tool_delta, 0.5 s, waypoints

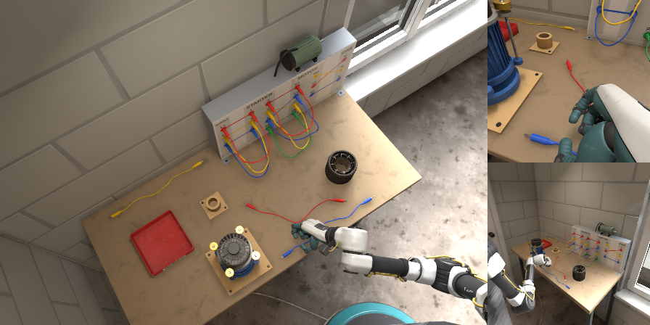R 120 1365 279, -45 85 -30, -54 1 84, 11, tips 18 29 106, 18 66 108, 6 43 74, -10 40 66, -22 39 60. Base. Camera 1418, -4 92 39, 100 5 0

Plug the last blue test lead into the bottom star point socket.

R506497572501500496501t500500500i499500500m500500499r500501499l500500500 B500500500
